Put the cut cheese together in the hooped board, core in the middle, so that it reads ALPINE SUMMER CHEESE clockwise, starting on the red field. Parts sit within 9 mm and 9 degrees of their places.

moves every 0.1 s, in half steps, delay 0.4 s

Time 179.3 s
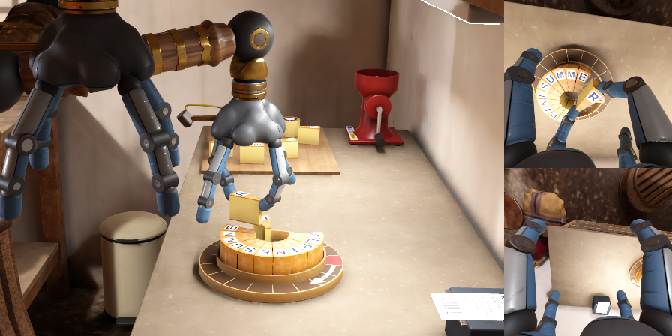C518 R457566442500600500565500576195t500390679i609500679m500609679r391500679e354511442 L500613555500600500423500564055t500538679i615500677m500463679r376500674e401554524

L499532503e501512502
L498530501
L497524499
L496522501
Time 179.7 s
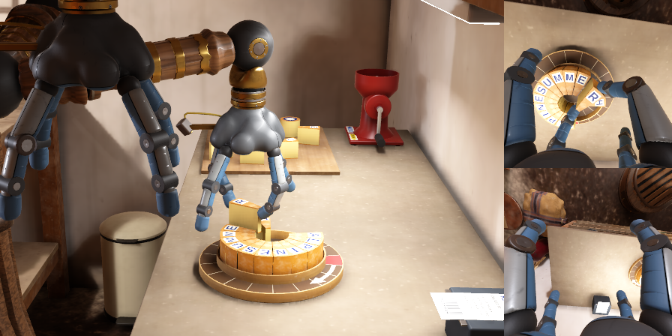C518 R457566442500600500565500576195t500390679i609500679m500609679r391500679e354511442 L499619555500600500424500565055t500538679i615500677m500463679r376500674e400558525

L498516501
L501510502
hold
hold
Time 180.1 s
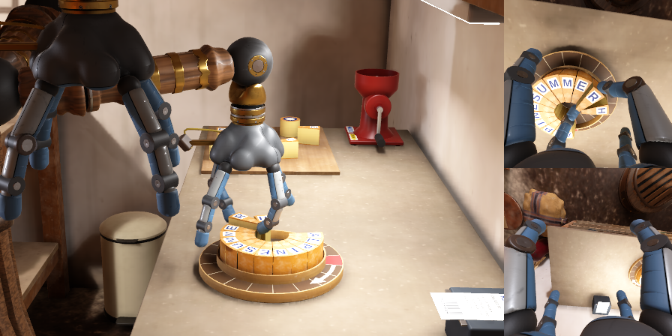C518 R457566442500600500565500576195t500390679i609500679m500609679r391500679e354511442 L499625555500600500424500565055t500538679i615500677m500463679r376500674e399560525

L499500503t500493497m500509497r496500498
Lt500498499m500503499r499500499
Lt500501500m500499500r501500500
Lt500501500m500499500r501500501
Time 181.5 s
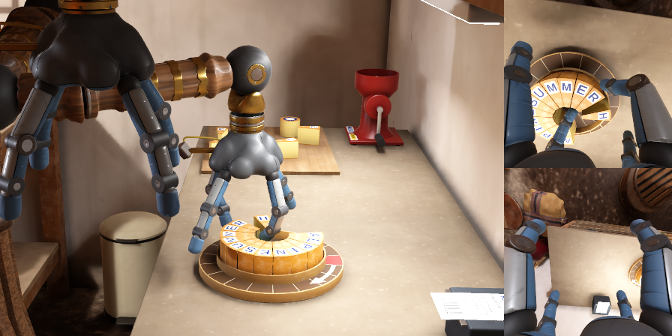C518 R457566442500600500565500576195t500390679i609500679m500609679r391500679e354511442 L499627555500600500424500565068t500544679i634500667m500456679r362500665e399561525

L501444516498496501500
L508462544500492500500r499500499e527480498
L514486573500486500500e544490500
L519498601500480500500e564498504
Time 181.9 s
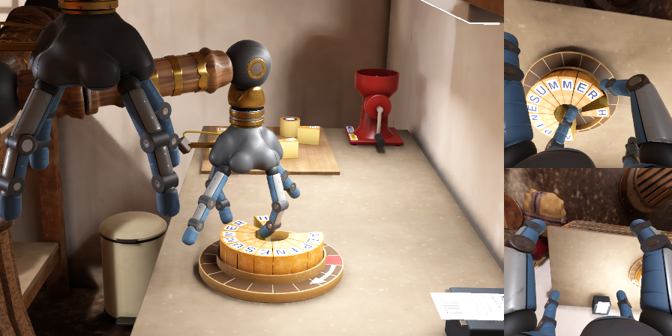C518 R457566442500600500565500576195t500390679i609500679m500609679r391500679e354511442 L499622555500600500424500565068t500544679i644500659m500456679r355500659e400558525

L520500618501476502500e580500507
L520500624501474502500e588502511
L520500626500474500500e594506517
L520500626502474499500e599508524
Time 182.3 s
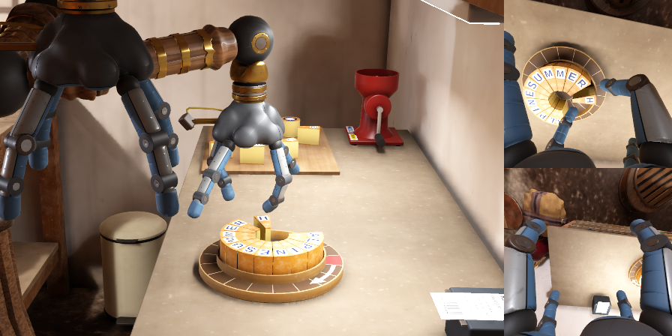C518 R457566442500600500565500576195t500390679i609500679m500609679r391500679e354511442 L501616566500600499419501558068t500544679i646500657m500456679r354500658e409555525

L520500626502474499500e606506533
L520500626502474499500e607502538
L522500625502474499500
L522500625502476499500
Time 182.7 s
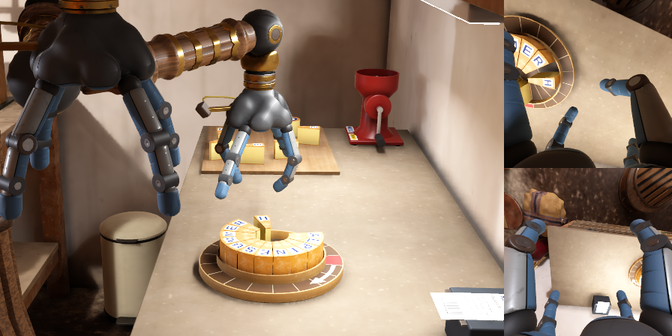C518 R457565442500600500565500576195t500390679i609500679m500609679r391500679e354511442 L506616597500600499408500539068t500544679i646500657m500456679r354500657e430555528

L520500626502474499500
L520500626502474499500e606498572
L520498626502474499500
L520498624502474499500
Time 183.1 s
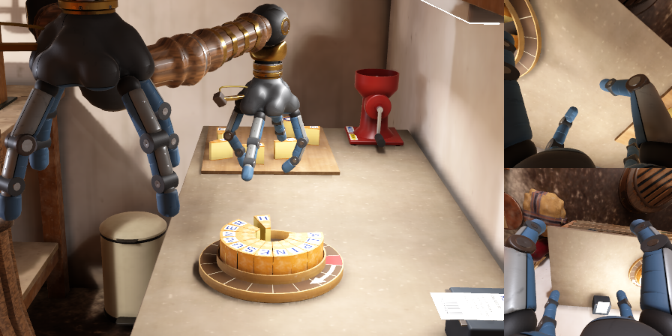C518 R457566442500600500565500576195t500390679i609500679m500609679r391500679e354511442 L511616621500600499403500522068t500544679i646500657m500456679r354500657e455555539

L520500624502476499500
L520500624502476499500e582498595
L520498624501474497500e575494600
L520498624501474497500e567498602
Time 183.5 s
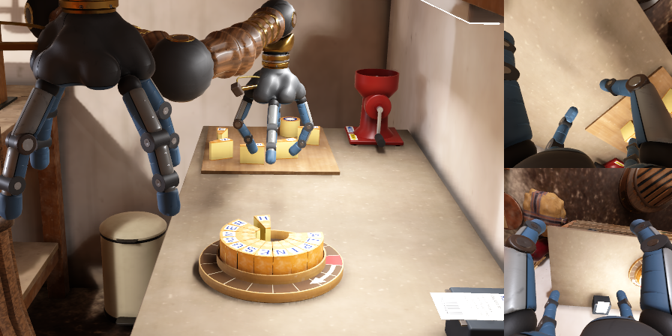C518 R458565443500600500565500576195t500390679i609500679m500609679r391500679e354511442 L516616652500600499400500500068t500544679i646500657m500456679r354500657e479555557

L519502622502474499500e560502605
L519508609502476499500e547500592
L516516594501480497500
L509520560501488497500
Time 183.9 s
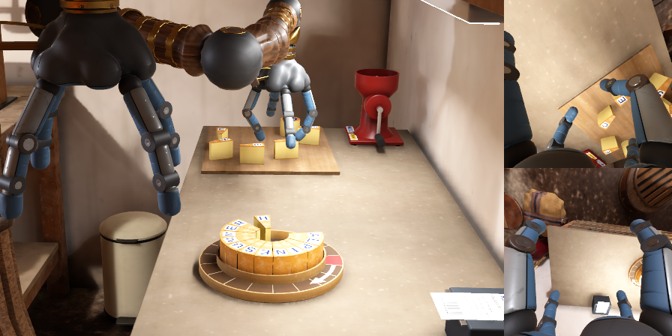C518 R458565443500600500565500576195t500390679i609500679m500609679r391500679e354511441 L520616676500600499401499483068t500544679i646500657m500456679r354500657e497553580

L503522528503494497500
L501514508
L498502501502500499500
hold
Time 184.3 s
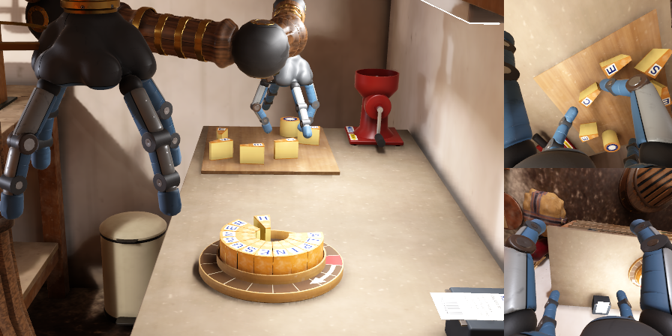C518 R458565443500600500565500576195t500390679i609500679m500609679r391500679e354511442 L524620700499600498406499466068t500544679i646500657m500456679r354500657e506554600

hold
hold
L497498499
L497498497
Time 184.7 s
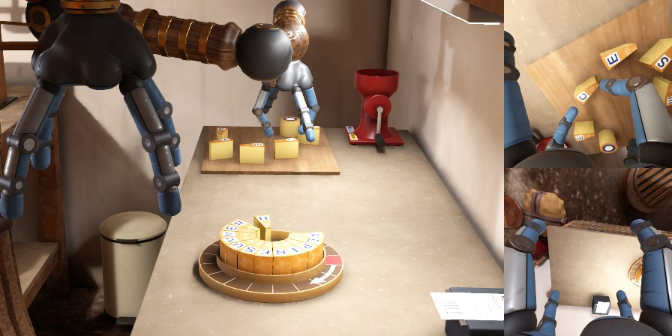C518 R458566443500600500565500576195t500390679i609500679m500609679r391500679e354511442 L525622701500600500406500465068t500544679i646500657m500456679r354500657e506556600

L494496496
L494496496
hold
hold
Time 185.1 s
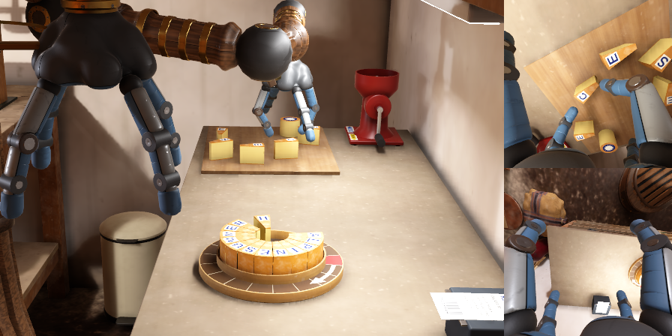C518 R458565443500600500565500576195t500390679i609500679m500609679r391500679e354511442 L525622701500600500406500465068t500544679i646500657m500456679r354500657e505556600

hold
L498510501
L498522501
L498528501
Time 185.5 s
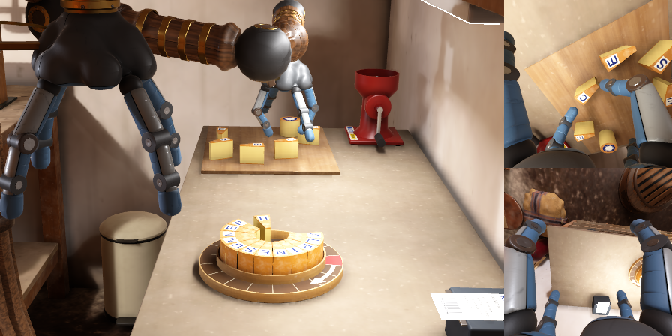C518 R458565443500600500565500576195t500390679i609500679m500609679r391500679e354511442 L524621701500600500406500465068t500544679i646500657m500456679r354500657e505556599

L498524501
L497516499
L497510499
hold
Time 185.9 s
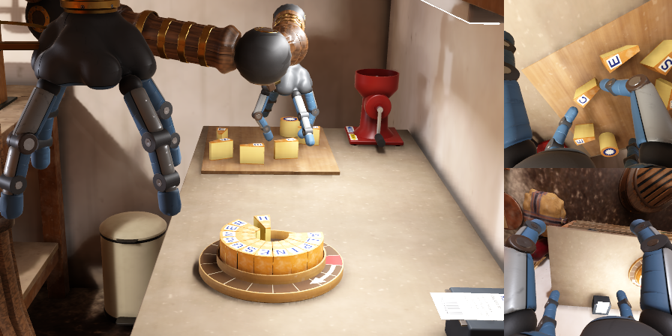C518 R458565443500600500565500576195t500390679i609500679m500609679r391500679e354511442 L525626701500600500406500465068t500544679i646500657m500456679r354500657e505558600

hold
hold
Lt500495500m500506500
hold
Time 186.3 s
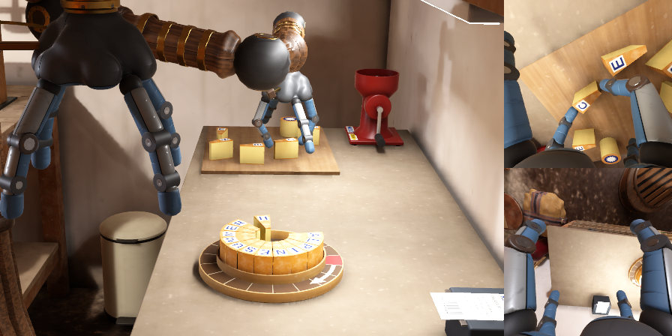C518 R458565443500600500565500576195t500390679i609500679m500609679r391500679e354511442 L525629701500600500406500465068t500544679i646500657m500456679r354500657e505560600

Lt500495500m500506500
Lt500495500m500506500
Lt500499500m500503499
Lt500496498i498500502m500507497r502500502
Lt500493497i495500504m500511495r506500505
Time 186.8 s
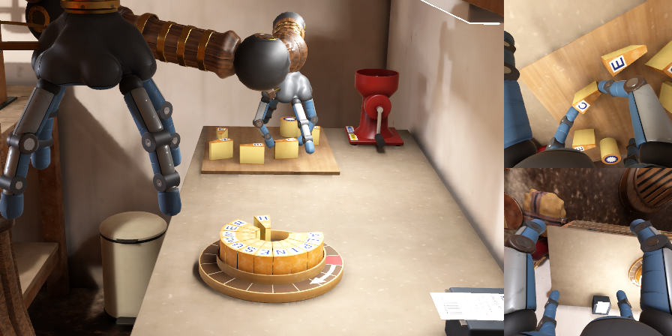C518 R458565443500600500565500576195t500390679i609500679m500609679r391500679e354511442 L525629701500600500406500465058t500539679i646500657m500461680r354500657e505560600

Lt500491496i492500506m500513495r508500506
L498488501i492500506m500512495r508500506e499490498
L498472501i492500506r508500506e501480497
L496450501i492500505r508500506e503470495
L496426499i492500505r508500505
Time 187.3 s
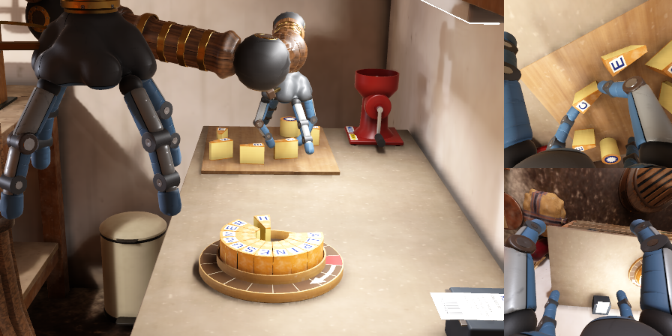C518 R458565443500600500565500576195t500390679i609500679m500609679r391500679e354511442 L525629701500600500406500465055t500538679i640500662m500463679r361500663e505560600

L496418493500498500500i492500505r508500505
L494432483500494500500i494500504r508500505
L491454459500486500500i494500504r508500505
L486478425500474500500i494500504r508500504e470492428
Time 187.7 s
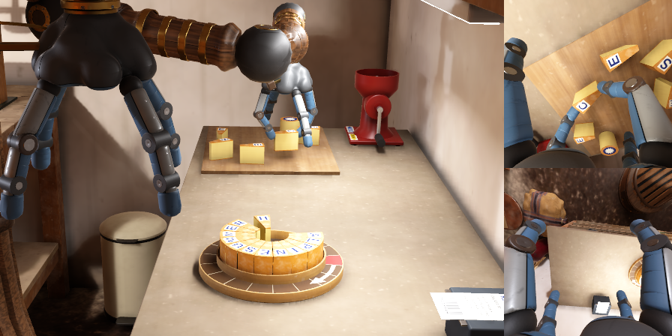C518 R458565443500600500565500576195t500390679i609500679m500609679r391500679e354511442 L525619701500600500406500465055t500538678i631500668m500463679r369500669e505554600

L482494394500464500500i493500504e454498399
Re507504502 L479498379500458500500i493500504e440504387
L477498373498456501500i494500503r504500501e428510385
L477496373498456501500e423502393
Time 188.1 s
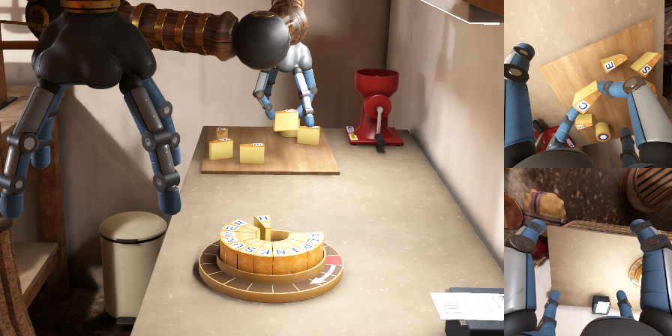C518 R458565443500600500565500576195t500390679i609500679m500609679r391500679e354511442 L523608691501600500411500454055t500538678i624500673m500463679r379500675e502549591

L476502375499454503500e412510394
L477498373498454501500e407506402
L479496372498456501500e400502407
L477500373498456501500e394508415
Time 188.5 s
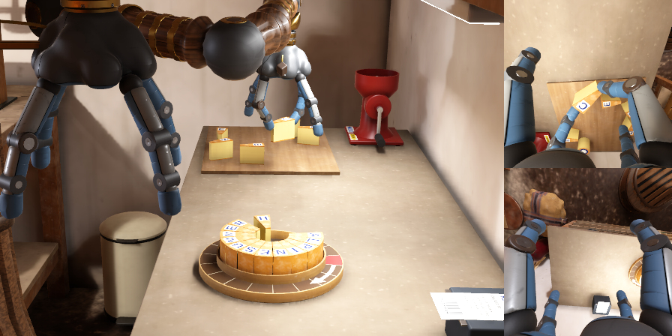C518 R458566443500600500565500576195t500390679i609500679m500609679r391500679e354511442 L519608664501600500431501428055t500538678i617500677m500463679r385500677e487550566

L480496374498456501500e393502426
L478498377498456501500e393506436
L480498376498456501500e391506443
L480500374498456501500e389502450
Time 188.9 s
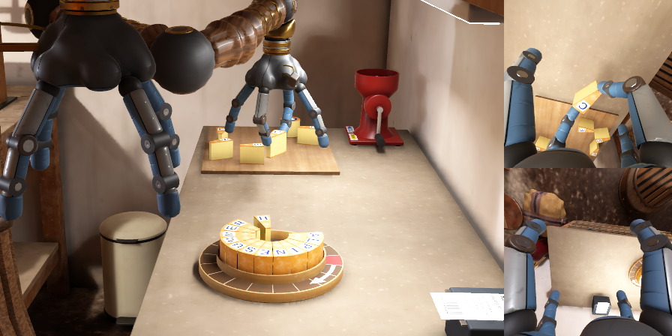C518 R458566443500600500565500576195t500390679i609500679m500609679r391500679e354511442 L514608635501600501460501408055t500538678i616500677m500463679r385500677e465551545

L480500374498456501500e395502461
L478498377498456501500e400502470
L478498377497456499500e401500476
L480500376497456499500e408502482
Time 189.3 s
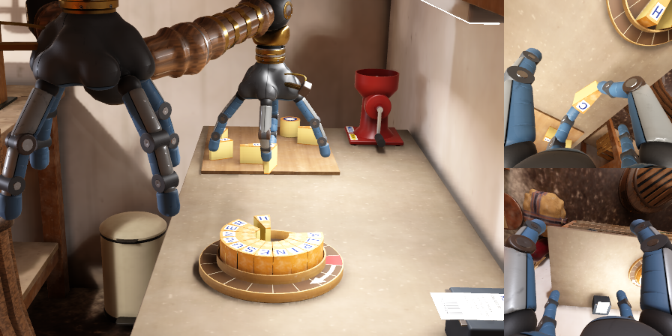C518 R457566442500600500565500576195t500390679i609500679m500609679r391500679e354511442 L510608607500600501494501400055t500538678i616500677m500463679r385500677e439552531

L480500382498458501500e425502489
L484502394498460501500e439498493
L489512422497470499500
L494520456497484499500
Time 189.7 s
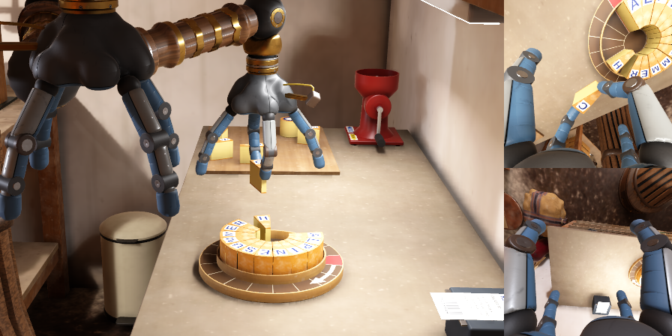C518 R457566442500600500565500576195t500390679i609500679m500609679r391500679e354511442 L505608578500600500528500404055t500538678i616500677m500463679r385500677e416553525

L497520484498492501500
L499508498
hold
hold
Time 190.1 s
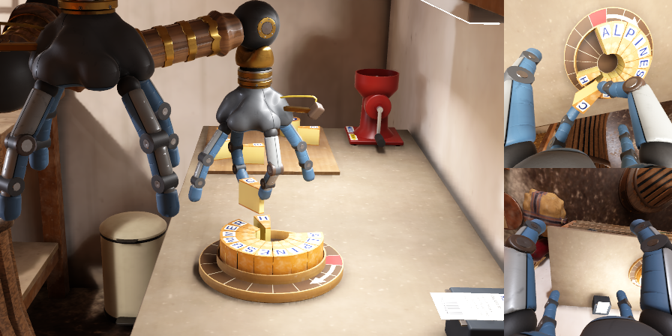C518 R457566442500600500565500576195t500390679i609500679m500609679r391500679e354511442 L502611560500600501549500413055t500538678i616500677m500463679r385500677e405554524

hold
hold
hold
L502500506
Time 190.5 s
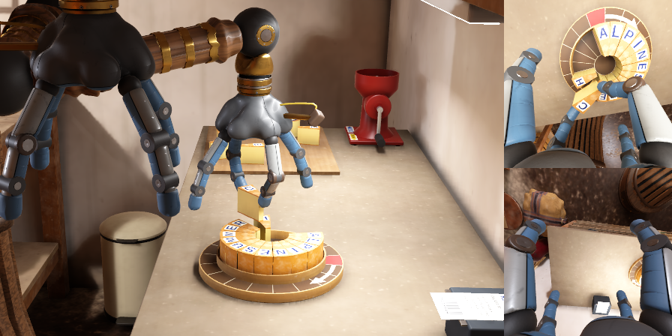C518 R457566442500600500565500576195t500390679i609500679m500609679r391500679e354511442 L502612559500600500550500413055t500538678i616500677m500463679r385500677e405554524

L503500508
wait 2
L496514501
L496530499499502498500
L501534497
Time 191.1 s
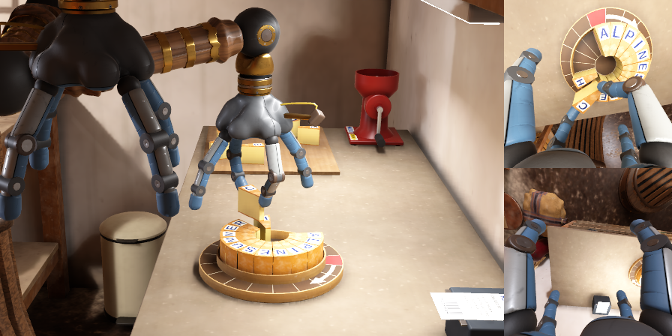C518 R457566442500600500565500576195t500390679i609500679m500609679r391500679e354511442 L502612560500600500550500413055t500538678i616500677m500463679r385500677e405555524

L505532496
L503532497
L501530497e503512503
L500526500
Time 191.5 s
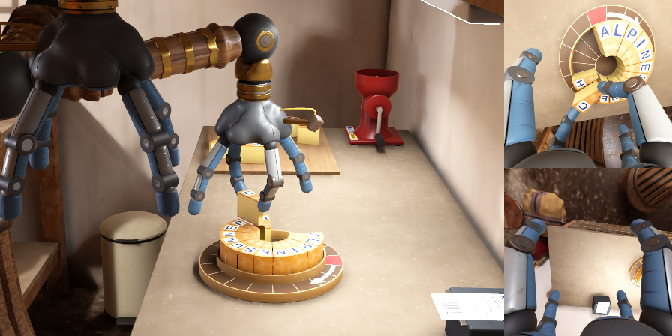C518 R457566442500600500565500576195t500390679i609500679m500609679r391500679e354511442 L502617559501600500549499413055t500538678i616500677m500463679r385500677e404558525

L501520502
L499516504
L499510503
hold
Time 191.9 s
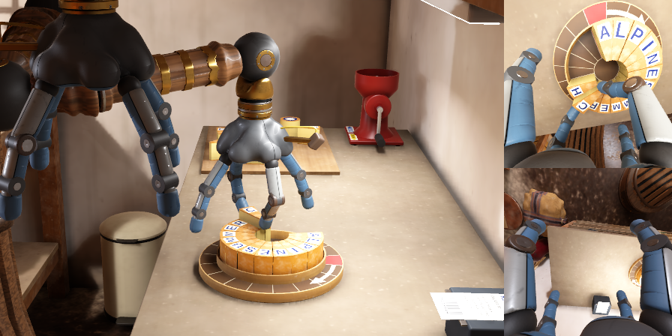C518 R457565442500600500565500576195t500390679i609500679m500609679r391500679e354511442 L503624558501600500549499413055t500538678i616500677m500463679r385500677e404561525

hold
hold
Lt500494498m500509497
Lt500498499m500503499
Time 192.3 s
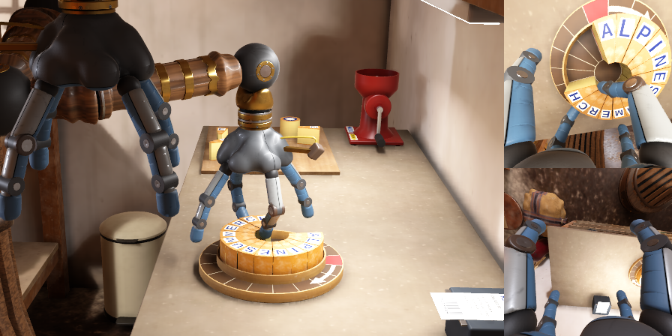C518 R457566442500600500565500576195t500390679i609500679m500609679r391500679e354511442 L503627558501600500549499413055t500538678i616500677m500463679r385500677e403563525

Lt500501500m500499500
Lt500501500m500499500
Lt500502500m500498500
Lt500502500m500498500
Lt500504500i504500498m500495500r496500498
Lt500503500i511500494r488500495
Li517500491r480500489
Li517500490r483500490
Li516500489r484500489
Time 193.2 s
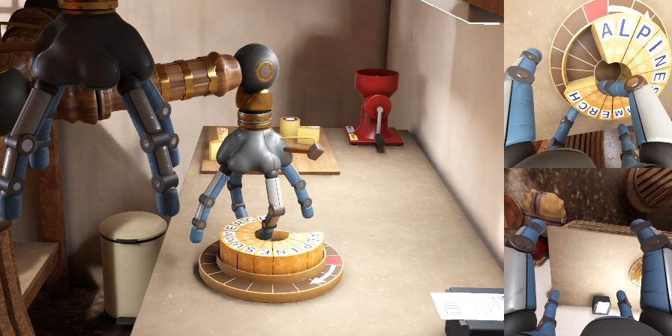C518 R457566442500600500565500576195t500390679i609500679m500609679r391500679e354511442 L503627558501600500549499413062t500541679i616500677m500460679r385500677e403563525

L499484504i513500490r488500491
L499466504r492500493
L498450507i505500496r495500496
L497444518i502500498
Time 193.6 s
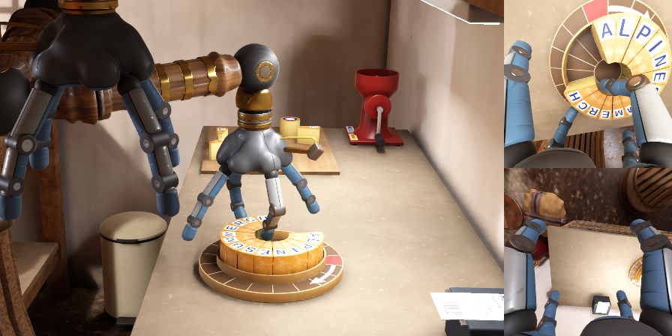C518 R457566442500600500565500576195t500390679i609500679m500609679r391500679e354511442 L503627558501600500549499413068t500543679i634500667m500456679r366500666e403563525

L496462546500504500500e518482498
L492488577500508500500e528494501
L488500605501510502500i504500497e541504503
L486500623501512502500e554506505
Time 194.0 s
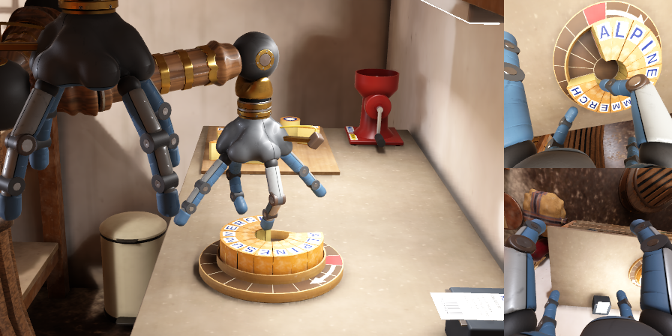C518 R457566442500600500565500576195t500390679i609500679m500609679r391500679e354511442 L502619559501600499549499413068t500543679i646500658m500456679r354500658e404558525

L486500629500512500500i503500497
L484500630500512500500
L484500630503512501500
L483500628503512501500
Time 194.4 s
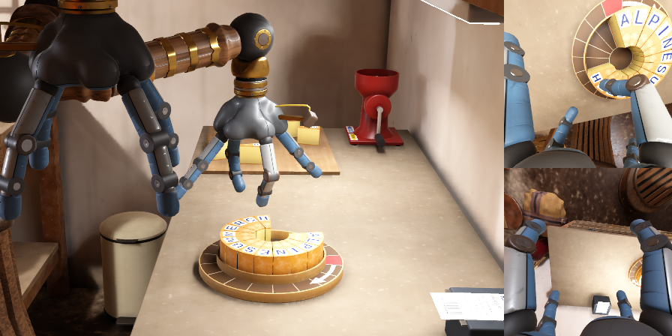C518 R457566442500600500565500576195t500390679i609500679m500609679r391500679e354511442 L500616577501600499543499410068t500544679i644500659m500456679r354500658e413557525

L485500627503512501500
L486500629503512501500e609506542
L486500629501512502500e616502550
L484500630500512500500e617506560
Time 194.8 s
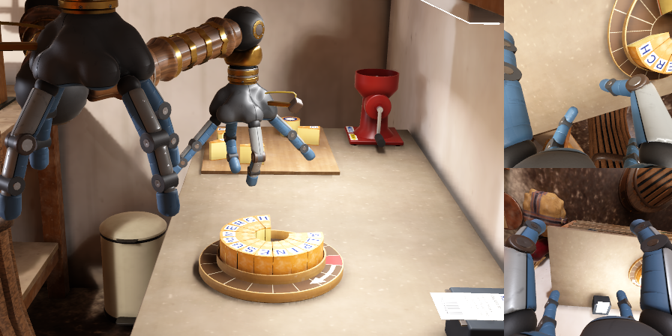C518 R457566442500600500565500576195t500390679i609500679m500609679r391500679e354511442 L497616605501600499534499406068t500544679i646500657m500456679r354500658e431560529

L484500630502512499500e614510572
L483500628503512501500e612508583
L485500627503512501500e607508595
L485500627502512499500e601506603
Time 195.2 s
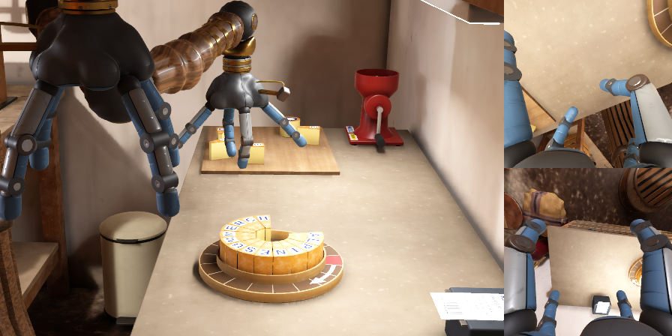C518 R458566442500600500565500576195t500390679i609500679m500609679r391500679e354511442 L493616636501600499523499403068t500544679i646500657m500456679r354500658e458560542

L483500628502512499500e593504610
L483500628502512499500e584502615
L483500626502512499500
L483500626502512499500
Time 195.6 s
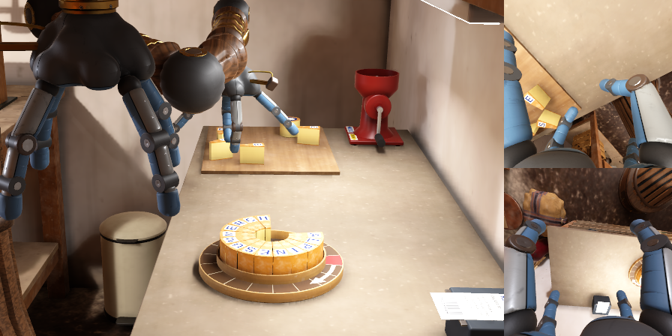C518 R458565443500600500565500576195t500390679i609500679m500609679r391500679e354511442 L490616661500600499515499401068t500544679i646500657m500456679r354500658e484560564

L484498625502512499500
L484500623502512499500
L484508613502512499500
L485516595502510499500e517508589
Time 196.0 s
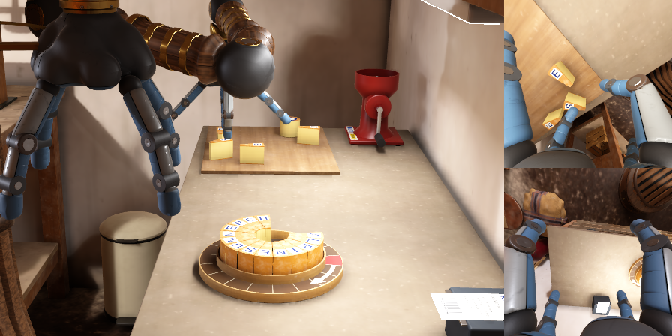C518 R458565443500600500565500576195t500390679i609500679m500609679r391500679e354511442 L487616689501600499505499400068t500544679i646500657m500456679r354500658e502560593

L491522562e507510548
L495524531504502499500
L499514509
hold
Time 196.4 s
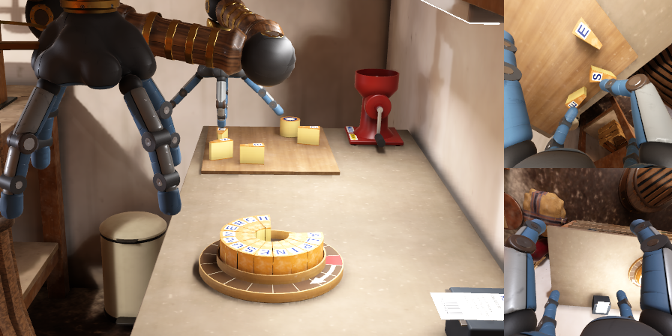C518 R458565443500600500565500576195t500390679i609500679m500609679r391500679e354511442 L483618716500600499496499400068t500544679i646500657m500456679r354500658e510561621

L499498498
L498498501500500500500
hold
L497500499
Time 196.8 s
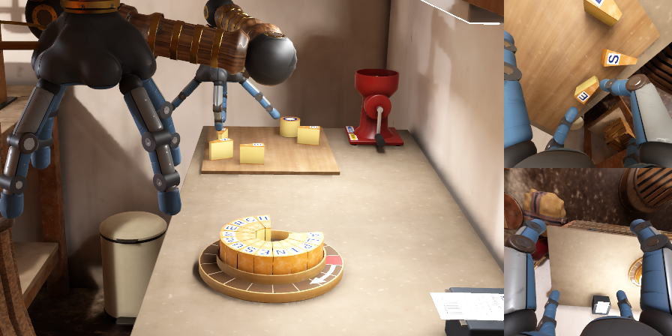C518 R458566443500600500565500576195t500390679i609500679m500609679r391500679e354511442 L483622722501600500494500400068t500544679i646500657m500456679r354500658e510563624

L497512499
L497522499
L497526499
L498524501
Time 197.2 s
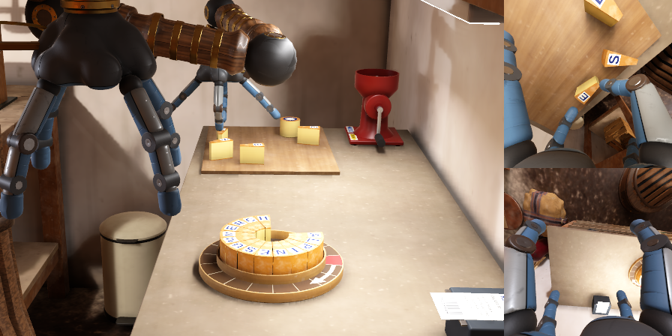C518 R458565443500600500565500576195t500390679i609500679m500609679r391500679e354511442 L483622722500600500494500400068t500544679i646500657m500456679r354500658e510563624

L498516501
L498508501
L497504499
hold
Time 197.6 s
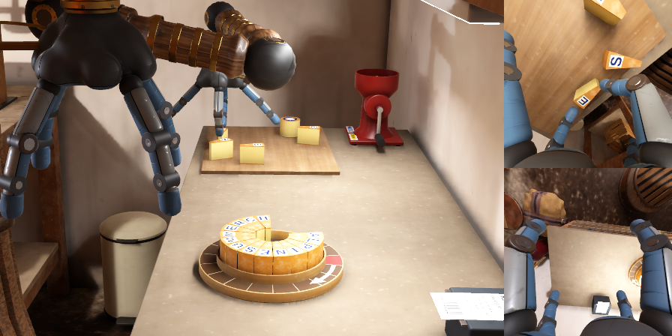C518 R458565443500600500565500576195t500390679i609500679m500609679r391500679e354511442 L483627722500600500494500400068t500544679i646500657m500456679r354500658e509567623

hold
hold
hold
hold
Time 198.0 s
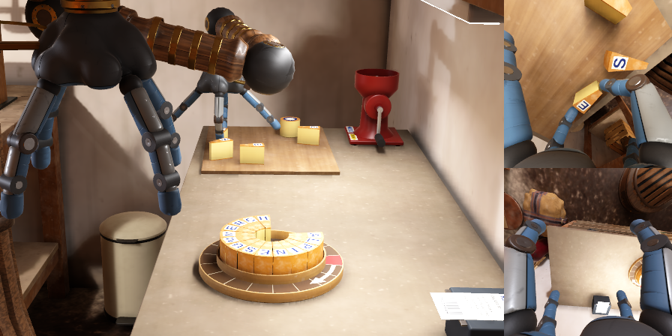C518 R458565443500600500565500576195t500390679i609500679m500609679r391500679e354511442 L483629722500600500494500400068t500544679i646500657m500456679r354500658e509568623

L495498497
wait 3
Lt500495500m500506500
hold
Lt500495500m500506500
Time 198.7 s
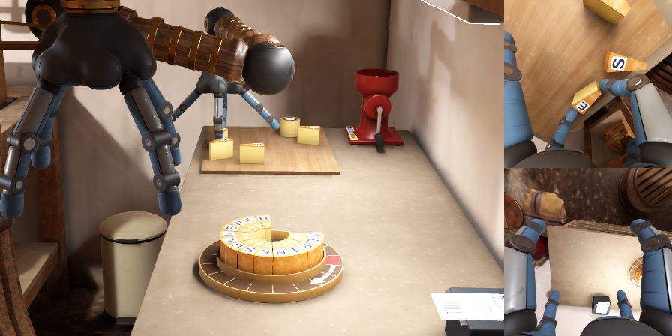C518 R458565443500600500565500576195t500390679i609500679m500609679r391500679e354511442 L483629722501600500494500400068t500544679i646500657m500456679r354500658e509568623

Lt500495500m500506500
Lt500499500m500503499
Lt500497498i497500503m500507497r502500501
Lt500494497i493500506m500511495r506500505
Lt500492496i493500506m500512495r508500506
L496490499t500491497i492500506r508500506
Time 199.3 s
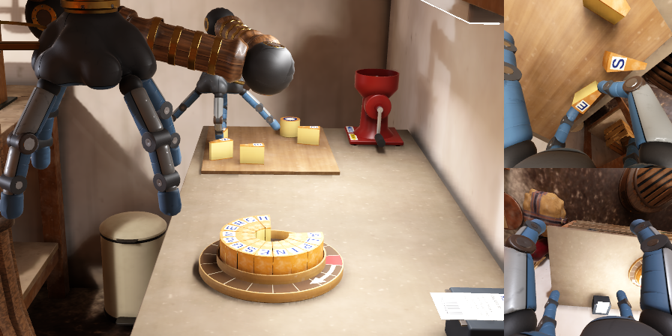C518 R458565443500600500565500576195t500390679i609500679m500609679r391500679e354511442 L483629722500600500494500400057t500538679i646500657m500461680r354500658e509568623

L496474499i492500506r508500506
L498454501i492500506r508500505e505472496
L498430501t500492497i492500505r508500505e508460497
L497422497i492500505r508500505e509442495
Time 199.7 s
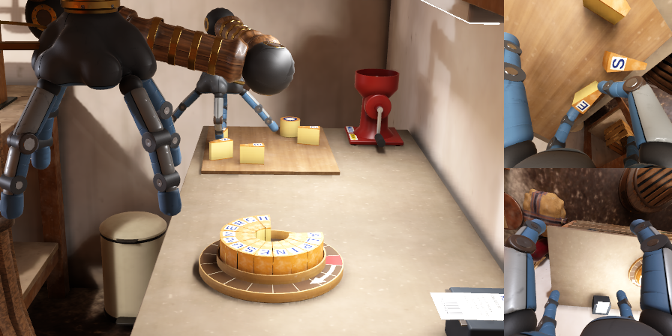C518 R458565443500600500565500576195t500390679i609500679m500609679r391500679e354511442 L483629722500600500494500400055t500538678i640500663m500463679r361500663e509567623

L498430488i492500505r508500505e508422480
L503448465i492500505r508500505e500438456
L510474434500502500500i493500504r509500504e489474422
L515492406e477498392
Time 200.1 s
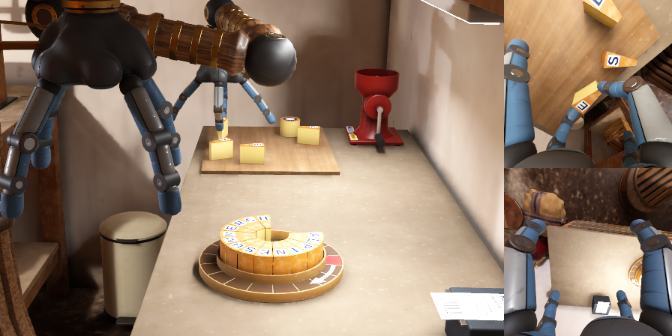C518 R458565443500600500565500576195t500390679i609500679m500609679r391500679e354511442 L483617722501600500494500400055t500538679i630500670m500463679r371500669e510558624

L520498388501502502500r505500502e464510371
L521498379499504503500e452510362
L519500378498504501500e442510361
L519498378e431508367
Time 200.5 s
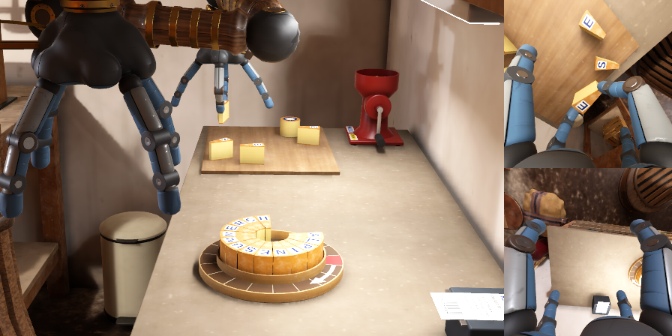C518 R458566443500600500565500576195t500390679i609500679m500609679r391500679e354511442 L485609711501600500493500400055t500538679i621500675m500463679r381500675e508550609

L521498377497502499500e421508368
L521498377e411508378
L521498377498504501500e404506386
L521498379e395506392
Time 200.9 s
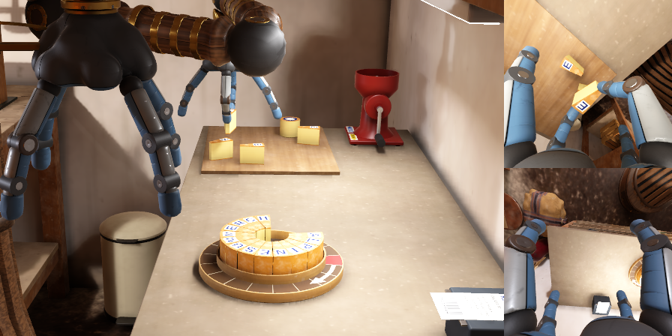C518 R458566443500600500565500576195t500390679i609500679m500609679r391500679e354511442 L490609684500600501491501400055t500538679i620500676m500463679r384500676e496552579

L521500379498502501500e393504407
L523498379497504499500
L521500379
L521498379
